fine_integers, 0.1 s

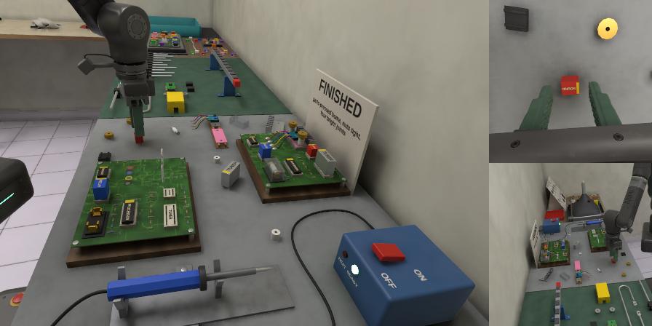R 303 318 43, 0 0 -100, -54 84 0, 42. Base. Camera 613 -329 361, -7 86 -51, 99 12 7
30276,31765,4256,8770,-30150,-3,4163,0,0,0

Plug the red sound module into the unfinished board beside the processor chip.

30364,31764,2493,8735,-30164,-54,4163,10,-19,-2
